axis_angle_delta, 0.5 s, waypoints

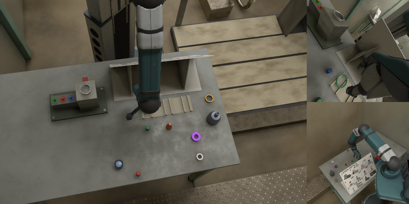R 386 -308 140, 17 10 -98, -88 47 -11, 41, tips 15 8 124, 15 85 125, 6 43 74. Base. Camera 647 -678 1296, -18 32 -93, 75 65 8

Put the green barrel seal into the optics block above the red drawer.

position: 0.6 2.0 -5.9; rotation: 0.15 0.95 -0.29 6.9; gripper: 4.1; thumb: 0.0 0.0 0.0; index: 0.0 0.0 0.0; middle: 0.0 0.0 0.0
base: 0.0 0.0 0.0
